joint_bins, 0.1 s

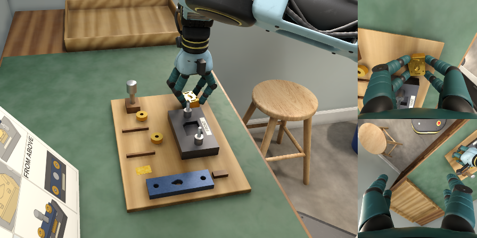R joints 128 30 -108 80 -59 98 137, 500 -147 1115, 0 0 -100, 0 100 0, 112, tips 19 -66 131, 19 66 131, -19 66 131, -19 -66 131. L joints 109 24 -126 97 105 -61 115, 468 98 837, 0 0 -100, -64 -77 0, 25, tips 19 20 130, 19 -21 130, -19 -22 131, -19 21 130. Torso joints 646. Camera 179 743 1334, 34 -70 -63, -88 -47 4

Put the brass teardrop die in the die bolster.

128 128 128 128 128 128 128 255 128 128 128 128 128 128 128 128 128 128 128 128 128 128 128 128 128 128 128 23 128 128 128 128 128 128 128 128 128 128 128 128 128
